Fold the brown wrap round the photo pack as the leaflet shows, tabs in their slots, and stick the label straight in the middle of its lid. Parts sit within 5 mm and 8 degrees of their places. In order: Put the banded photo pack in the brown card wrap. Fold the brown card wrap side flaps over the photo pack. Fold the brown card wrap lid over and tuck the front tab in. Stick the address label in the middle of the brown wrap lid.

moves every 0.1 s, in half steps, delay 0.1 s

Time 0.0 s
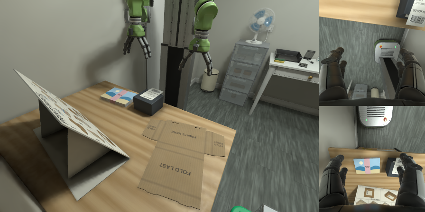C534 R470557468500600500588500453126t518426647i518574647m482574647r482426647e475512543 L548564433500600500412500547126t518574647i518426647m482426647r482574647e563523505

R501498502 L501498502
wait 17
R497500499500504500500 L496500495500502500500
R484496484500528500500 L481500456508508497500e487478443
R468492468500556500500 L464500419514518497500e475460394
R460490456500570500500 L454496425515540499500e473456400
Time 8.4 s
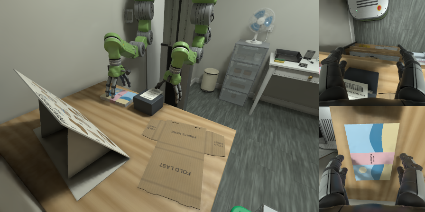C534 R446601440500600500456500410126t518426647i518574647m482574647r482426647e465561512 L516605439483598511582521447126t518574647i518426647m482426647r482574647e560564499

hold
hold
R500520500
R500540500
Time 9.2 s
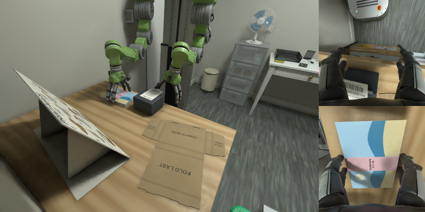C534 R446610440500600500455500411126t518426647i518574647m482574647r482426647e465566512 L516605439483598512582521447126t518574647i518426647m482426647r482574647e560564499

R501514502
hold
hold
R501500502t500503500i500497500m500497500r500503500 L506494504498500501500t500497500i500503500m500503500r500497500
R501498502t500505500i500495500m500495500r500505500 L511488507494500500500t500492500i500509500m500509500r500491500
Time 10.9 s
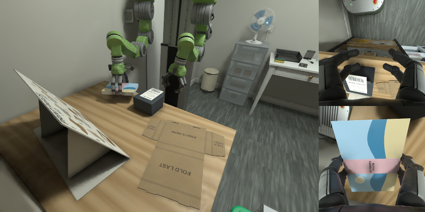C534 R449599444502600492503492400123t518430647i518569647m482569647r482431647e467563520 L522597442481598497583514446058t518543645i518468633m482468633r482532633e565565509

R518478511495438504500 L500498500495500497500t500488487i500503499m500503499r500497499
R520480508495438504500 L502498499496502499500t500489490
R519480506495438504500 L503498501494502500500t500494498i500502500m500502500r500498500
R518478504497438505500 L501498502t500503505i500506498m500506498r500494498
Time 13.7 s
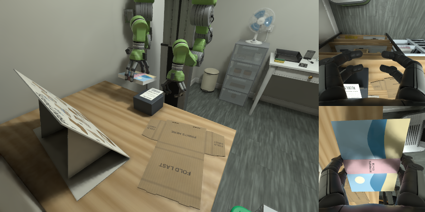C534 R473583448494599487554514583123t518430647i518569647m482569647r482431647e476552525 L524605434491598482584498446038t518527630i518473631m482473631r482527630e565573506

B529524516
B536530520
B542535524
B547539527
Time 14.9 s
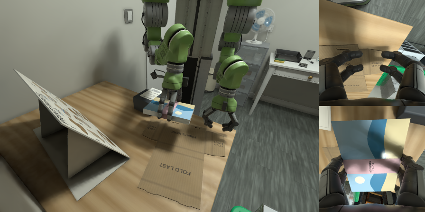C534 R518583366496599487534514593123t518430647i518569647m482569647r482431647e503552444 L570606365495598481594499466038t518527630i518473631m482473631r482527630e594573446

B530525517
B522518513
B514511508
hold
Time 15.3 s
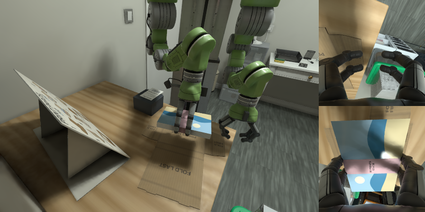C534 R528583353497599487530514594123t518430647i518569647m482569647r482431647e510552431 L580606354495598481595499470038t518527630i518473631m482473631r482527630e601572436

hold
hold
hold
hold
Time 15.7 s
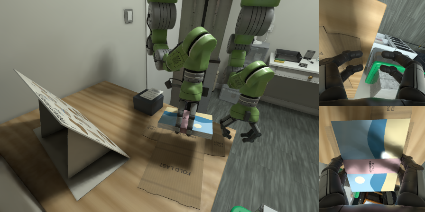C534 R527583354497599486530514594123t518430647i518569647m482569647r482431647e510552430 L580605355496598480595498470038t518527630i518473631m482473631r482527630e601573436

R502502500
R503524516504500500500e498522506 Le500498500
R506550532510500497500
R506566540512500497500
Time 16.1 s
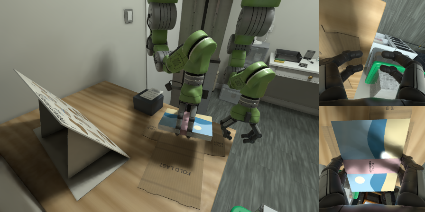C534 R528589357498599490530510595123t518430647i518569647m482569647r482431647e510556431 L580606354496598481595498470038t518527630i518473631m482473631r482527630e601572436

R506566538512500497500
R506566538514500497500
R506562534512500495500
R503538522508500498500
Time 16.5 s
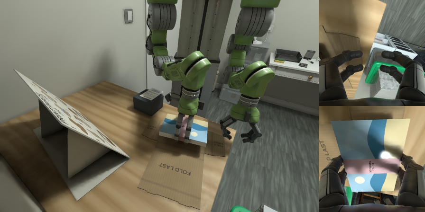C534 R530603364500600499530501595123t518430647i518569647m482569647r482431647e509563436 L580605354496598481595498470038t518527630i518473631m482473631r482527630e601572436

R501512510
hold
hold
R500512502
R502524500498500500500e498510506
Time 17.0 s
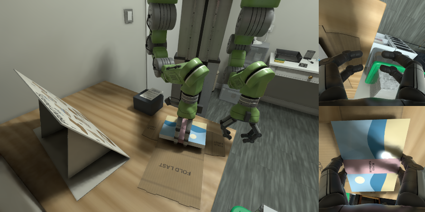C534 R530605365500600500530500595123t518430647i518569647m482569647r482431647e508565436 L580605354496598481595498470038t518527630i518473631m482473631r482527630e601572436

R502526500
R500516500
R500506502
hold
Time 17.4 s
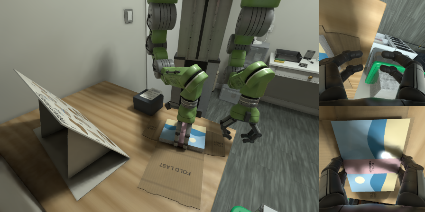C534 R530611365500600500530500595123t518430647i518569647m482569647r482431647e508566437 L580605354496598481595498470038t518527630i518473631m482473631r482527630e601572436

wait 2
R500502502t500506502i500490503m500490503r500509503
Rt500499500i500500501m500500501r500500501
Ri500501500m500501500r500499500
Rt500499500i500501500m500501500r500499500
Rt500498500i500501500m500501500r500499500
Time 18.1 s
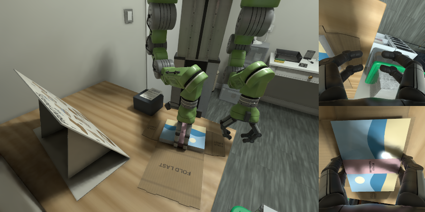C534 R530611365500600500530500595126t518427647i518573647m482573647r482427647e508566437 L580605354496598481595498470038t518527630i518473631m482473631r482527630e601572436

hold
Ri500501501m500501501
hold
Rr500500501
R500498502
R500490502m500499500r500501501
R498478502
R500466502
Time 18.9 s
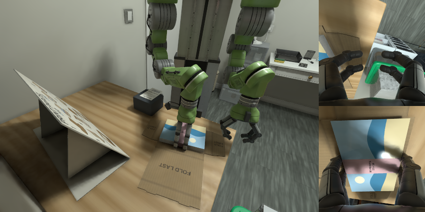C534 R530610365500600500530500595126t518426647i518573647m482573647r482427647e508565437 L580605354496598481595498470038t518527630i518473631m482473631r482527630e601572435

R500458502
R500466502i500500499r500499499
R500482502m500501499
Ri500501499
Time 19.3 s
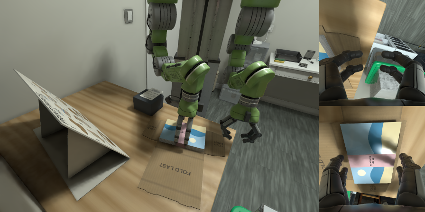C534 R530603365500600500530500595126t518426647i518573647m482573647r482427647e509562436 L580605354496598481595498470038t518527630i518473631m482473631r482527630e601572436

hold
Rm500501500
R490494495498486498500t500506500i500494500m500494500r500505500 L486506505510500505500
R473486483496462494500t500511500i500489500m500488500r500511500 L460518508527502517500
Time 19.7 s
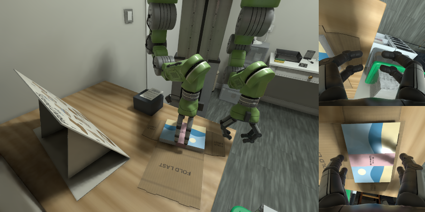C534 R529602365500600499527501596126t518428647i518572647m482573647r482427647e508562436 L579606355494598483595500470038t518527630i518473631m482473631r482527630e601572435

R463480476494444492500t500512500i500488500m500488500r500511500 L446526509535504522500
R457478478490438493500t500509500i500489500m500489500r500511500e488494501 L450530509533504518500
R456482492488438493500t500506500i500489500m500489500r500511500e487504511 L466522508523502513500
R454486508488438493500t500505500i500489500m500489500r500511500e485508521 L484510505
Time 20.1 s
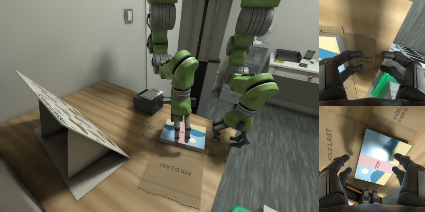C534 R521598360508600495485506599101t518441647i518557647m482557647r482442647e506560436 L569612356482598506593519470038t518527630i518473631m482473631r482527630e598568426

R453488523488438493500t500505500i500489500m500489500r500511500e486512529 Le500500498
R452490531486440493500t500507499i500489498m500489497r500511499e488512533 L500498504e500498500
R450494535486440493500t500508500i500489494m500488494r500511495
R448500537486438495500t500508500i500488489m500488488r500512490
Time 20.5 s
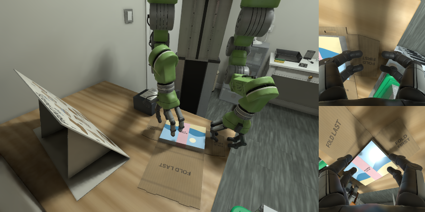C534 R511596365517598490445518582078t518449646i518543645m482543644r482456646e503562444 L568612357481598506593520470038t518527630i518473631m482473631r482527630e599567426

R446508539486438497500t500508498i500488486m500488486r500513485
R446518543488440501500t500509494i500489489m500489489r500511488
R449534549492444502500t500509491i500497494m500497495r500508493
R449550551496448506500t500510489i500497498m500497499r500503498
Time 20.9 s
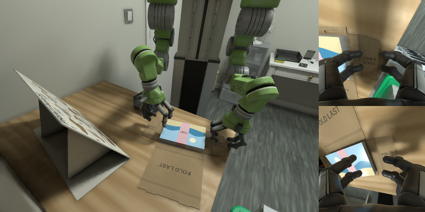C534 R500600374523597490416525549054t518460641i518530631m482529631r482470631e503561452 L568612357481598506593520470038t518527630i518473631m482473631r482527630e598568426

R458560544498460508500t500511489i500497499m500498500r500503499
R476556529500474506500t500510493i500497500m500497500
R491540515500488504500t500502502i500496499m500496499r500505499
R498518506t500494504i500499500m500499500r500501500
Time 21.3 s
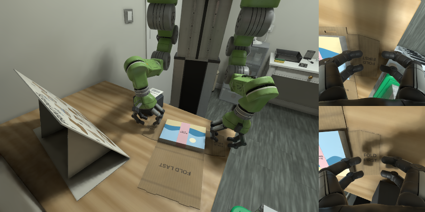C534 R494611380521598494407522530040t518472632i518527630m482527631r482473630e505562456 L568612357481598506593520470038t518527630i518473631m482473631r482527630e599568426

R500504502t500499498
Rt500503495
Rt500505496r500499500
R502504502 L498504500
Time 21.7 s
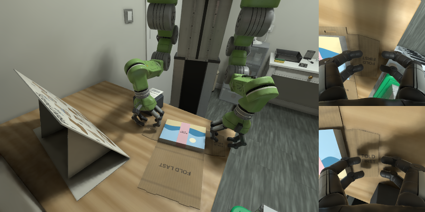C534 R494612380521598494407521530040t518471630i518527630m482527631r482474630e505563456 L568612357481598506593520470038t518527630i518473631m482473631r482527630e599568426

R502512500500500502500t500502500 L496510500502500502500
R504514500e500516500 L496514500e500500496
R508508498e500510500 L494510502e500506500
R510502497 L490504505
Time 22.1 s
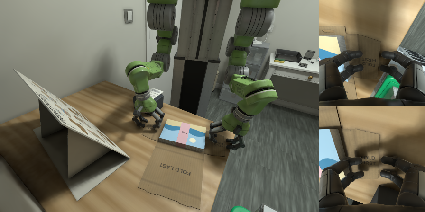C534 R494614380520598494407521530038t518473631i518527630m482527630r482473630e505565457 L567614357480598507593521470038t518527630i518473631m482473631r482527630e598568425

R512502499 L488502507
R510500499 L490498505
R506494500 L492494504r500500501
R506488500500500498500 L494488504
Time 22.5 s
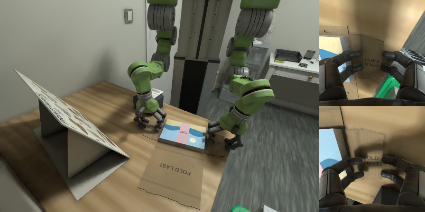C534 R496614380519598494407520530040t518473631i518528631m482529631r482473630e505564457 L566614357480598507593521470040t518529631i518473631m482473631r482529631e598568425

R508480500498500494500 L492480504500500506500t500497500
R510474497495500490500m500497499 L490474505503500510500
R514472497495500490500i500496499 L486472507505500512500t500501500i500501500m500501500r500497499
R518472497498498492500i500494498m500494498 L482472507t500498498i500506498m500506498r500492496
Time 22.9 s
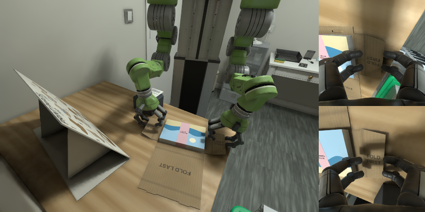C534 R497609379523597492408525530043t518473630i518532632m482533632r482473630e505563456 L565609358476597508592526471043t518532632i518473631m482473631r482532632e598566425

R522474495i500492498m500491498 L476474507502500506500t500496498r500490496
R526476495500500496500i500490498m500490498 L474478509500500504500
R528480493i500488497m500488497 L472482509r500489497
R530486492i500487497m500487497 L472486509t500496500
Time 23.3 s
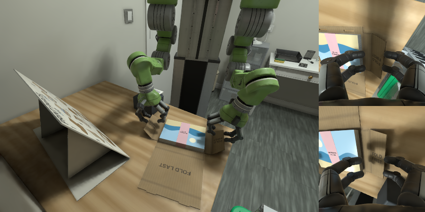C534 R501603378525597492408526529041t518473630i518530631m482530630r482473630e504561455 L561604359474596508592527471036t518530630i518478629m482478629r482529629e598563425

R528488495i500490498m500489498 L474488509t500495499i500501500m500501500r500492499
R510492499i500494500 L492492504t500496501i500494502m500494502r500503502
R478496507500500502500i500502501m500501501 L522496495500500498500
R459506514500500504500i500505502m500506502 L541506488498500496500t500500501
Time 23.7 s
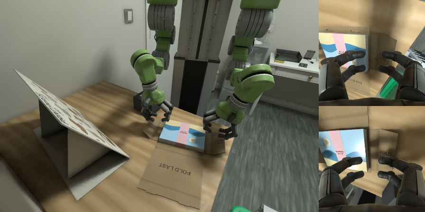C534 R502602378525597492408526529032t518473631i518521629m482520629r482473630e504561455 L560602359475596509592527471035t518526631i518475630m482475630r482525630e598562425

R457518516502500506500i500506501 L543518488498500492500
R467530514502500508500i500504501 L536530490498500492500
R478536507502500508500 L522536495498500494500
R492538502m500501500 L508538498498500496500
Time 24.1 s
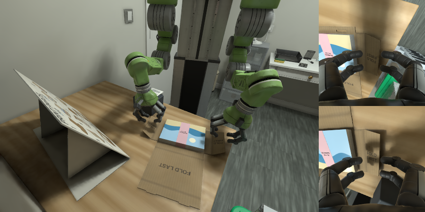C534 R494608380521598494407522530037t518473630i518526630m482526630r482473630e504562456 L567608357479597507593523470038t518527631i518473631m482473631r482527630e598565425

R504536502 L498536502
R506524500500500502500 L494524504
R504510500 L496510504
hold
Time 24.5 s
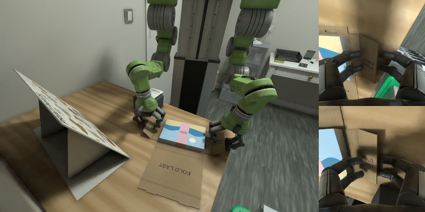C534 R495613380520598494407520530038t518473630i518527631m482527630r482473630e504564456 L567613357480598507593521470038t518527631i518473631m482473631r482527630e598568425

L500500502
R500500502
R506500500498500496500 L494498502500500502500
R518498497498500492500e500516498 L482498507502500508500e500498500
R526494493495500486500e500512498 L475496511505500514500e500498502
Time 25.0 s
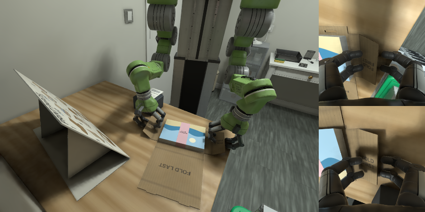C534 R496613379521597493407522530038t518473630i518527631m482527630r482473630e505565456 L566613357479597507593523470038t518527631i518473631m482473631r482527630e598567426

R532492492493500480500 L471492512507500520500
R532492492493500480500 L468488510505500520500
R532494492495500484500 L469494512505500516500
R528492491 L473494511
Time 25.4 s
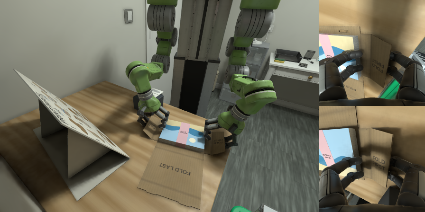C534 R503612377534594490411535528038t518473630i518527631m482527630r482473630e505567456 L558612359466593511589536472038t518527631i518473631m482473631r482528631e598567426

R524488493498500496500 L478488509
R520486497m500499500e498506498 L482484507e500494500
R518484497500500502500m500498500 L482486509r500498500e498494500
R520486497502500504500i500497499m500497500 L480486509498500498500e498494500
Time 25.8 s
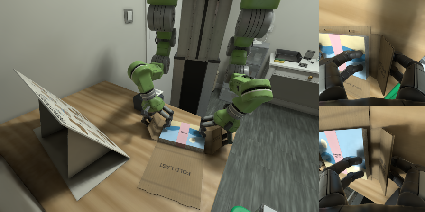C534 R507610376535593489411537528041t518473630i518530631m482530631r482473630e504568456 L555610361465593512589537472040t518529631i518473631m482473631r482529631e598566426

R524486495502500504500i500496499m500496499 L478488509498500496500t500497499r500496499e498496500
R524490495i500495499m500495499 L477492511e496498498
R526496495i500494499m500494499 L475496511500500498500t500495499r500495499e496500498
R526502495i500493499m500493500 L476500509502500500500
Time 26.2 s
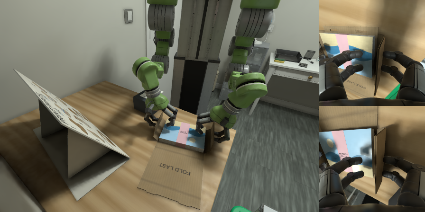C534 R510606375532594490410534529041t518473630i518530630m482530630r482473630e504567454 L551607362467594510589534471040t518529631i518473631m482473631r482528630e598565426

R526504495500500496500i500494500 L478500507502500504500t500496499
R512502497500500500500 L492502502500500502500t500497500
R488504505502500506500 L512504497498500494500r500498501
R470502508503500510500 L530502498491498490500r500499501
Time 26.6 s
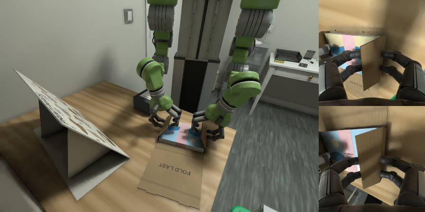C534 R513607374532594490410533529035t518473631i518524630m482525630r482473630e504567454 L549607363467594510589534471037t518525630i518473631m482473631r482525630e597565425

R462496506505500512500i500500501 L540496506483498491500r500500501
R468482498505500514500m500500501 L542486528472496494500t500501500r500501501
R483466487503500512500i500502500m500502500 L533476556462494496500r500502500
R503464482502500508500i500503500m500503500 L514474565460494502500t500502500
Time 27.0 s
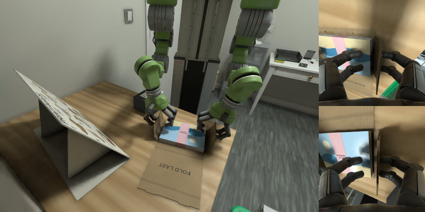C534 R506605374524597493408525530035t518473631i518524631m482524631r482473630e503564451 L556605365473596495592525469036t518525630i518473631m482473631r482525631e604568440

R519476483 L489482551466496506500
R529490484500500502500 L474494529472498507500t500501500
R531500486 L467504516476498505500
R531508488500500502500 L467514512476496503500
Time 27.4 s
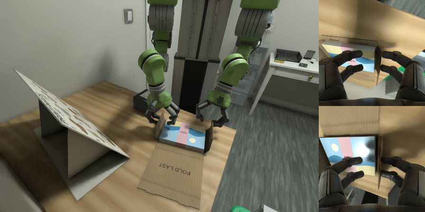C534 R511601370521598493407522530038t518473630i518527631m482527631r482473630e503562447 L554602374470591472592520467038t518527630i518473631m482473631r482527631e615571452

R532516490502500506500 L464520510476496501500
R532524492502500508500 L466528510476496499500
R530532492503500512500 L468536510474496497500
R524530493503500510500 L476532507480496497500
